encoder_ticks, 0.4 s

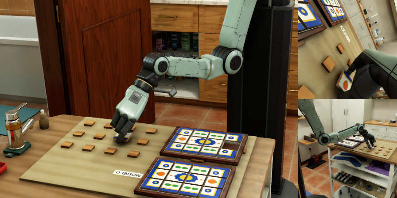R joints 30 13 94 3 -63 -42, 616 -309 31, 4 -43 -90, 100 6 2, 31, tips 19 21 148, 19 90 150, 8 52 89, -13 48 80. Torso joints 651. Camera 1950 375 790, -84 -37 -39, -38 92 -5
2390,2200,3116,2085,1336,1568,31,19,21,148,19,90,150,8,52,89,-13,48,80,651

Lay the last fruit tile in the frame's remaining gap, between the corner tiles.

2391,2201,3121,2085,1331,1568,14,20,31,148,20,79,149,8,52,85,-13,48,76,651
